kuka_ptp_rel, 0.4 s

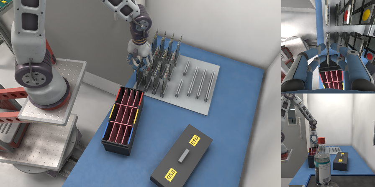R joints -25 15 128 0 37 38, 664 171 155, 0 0 -100, 97 -23 0, 11, tips 18 -13 147, 18 14 147, -18 14 147, -18 -14 147. Torso joints 384. Base. Camera 763 -469 916, -8 54 -84, 99 14 0

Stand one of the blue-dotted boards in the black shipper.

PTP_REL {A1 0.00, A2 0.11, A3 0.02, A4 0.00, A5 -0.12, A6 0.00}
GRIP(1.1)
SET_thumb({thumb_x 0.0, thumb_y 3.0, thumb_z 0.0})
SET_index({index_x 0.0, index_y -3.0, index_z 0.0})
SET_middle({middle_x 0.0, middle_y -5.4, middle_z 0.1})
SET_ring({ring_x 0.0, ring_y 5.3, ring_z 0.1})
